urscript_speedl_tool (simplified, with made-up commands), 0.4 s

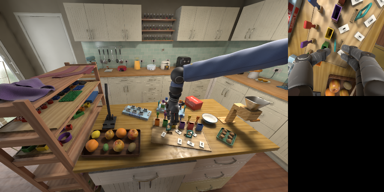R 196 519 536, 0 100 0, 16 0 -99, 31, tips 0 -28 176, 15 26 178, -15 26 178. Base. Head -5 30. Camera 640, 0 50 87, 100 0 0

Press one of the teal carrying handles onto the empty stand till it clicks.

speedl(in_tool([0.004, 0.004, 0.007, 0.00, 0.02, -0.03]), a=5)
rq_move(202)
set_thumb([0.000, 0.000, 0.000])
set_index([0.000, 0.000, 0.000])
set_middle([0.000, 0.000, 0.000])
set_base([0.000, 0.000, 0.000])
set_head([0.00, 0.00])
